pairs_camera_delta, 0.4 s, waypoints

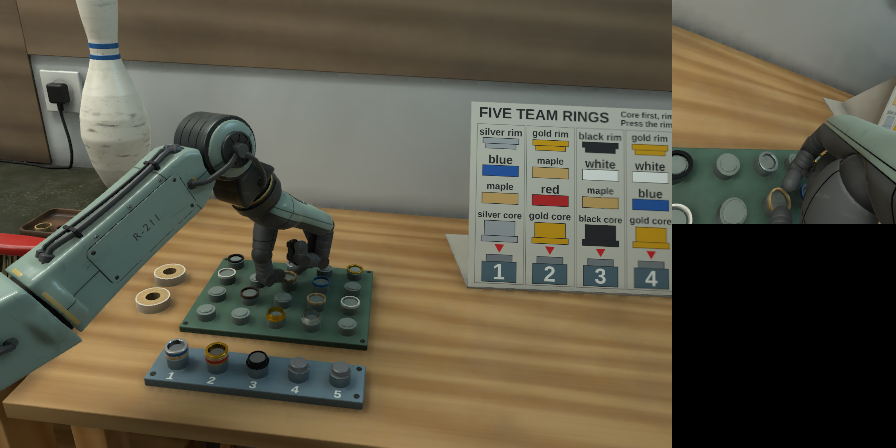R -67 82 733, -4 91 42, 73 -27 63, 8, tips 22 35 129, 24 74 131, 8 52 79, -13 48 72. Camera 414, 4 -90 -42

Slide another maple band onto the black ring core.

position x=-2 y=-5 z=-31 grip=-8 thumb thumb_x=+0 thumb_y=+4 thumb_z=-2 index index_x=+1 index_y=-5 index_z=-2 middle middle_x=+0 middle_y=+1 middle_z=-2 ring ring_x=-1 ring_y=+3 ring_z=-2
